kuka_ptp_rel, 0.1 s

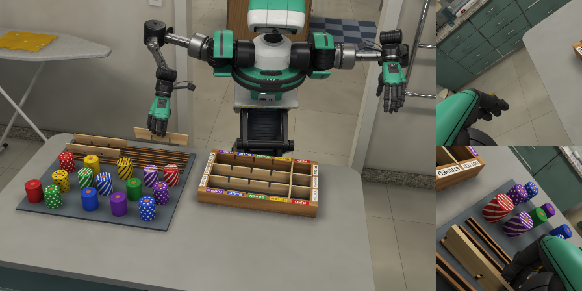R joints 80 116 -73 134 72 -52 29, 392 -428 107, -2 -12 -99, 100 -4 -1, 1, tips 16 38 124, 21 55 126, 5 53 125, -13 50 122, -28 51 109. L joints 110 90 -64 119 89 -88 29, 442 363 293, 0 0 -100, -100 0 0, 96, tips 15 12 123, 21 -106 124, 4 -106 125, -13 -107 122, -28 -104 102. Torso joints 188. Base. Camera 1906 -221 1057, -83 0 -55, -1 100 2

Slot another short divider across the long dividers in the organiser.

R: PTP_REL {A1 0.28, A2 -2.10, A3 2.07, A4 -0.28, A5 2.11, A6 -1.53, A7 -1.87}
R: GRIP(0.0)
